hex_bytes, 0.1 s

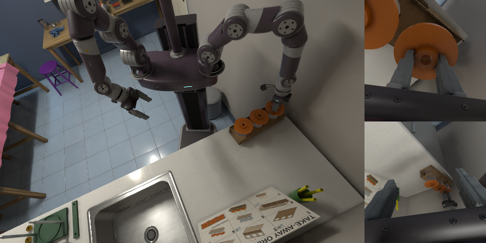R -296 651 475, 54 84 -1, 3 -1 100, 94. L 376 865 548, 6 100 -4, 60 0 80, 38. Base. Camera 998, -16 85 50, 98 18 0

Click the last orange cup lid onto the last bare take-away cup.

7F87FB8058008008000037F68027D2800800800B34800800800
